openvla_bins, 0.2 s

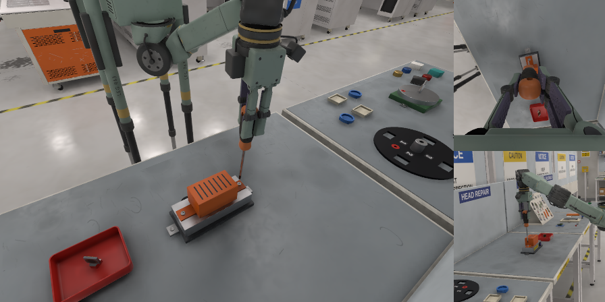R 41 -57 453, -4 74 67, 36 64 -68, 31. Base. Camera 499, 4 -74 -67

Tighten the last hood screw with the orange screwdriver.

127 135 133 128 128 128 0 128 128 128
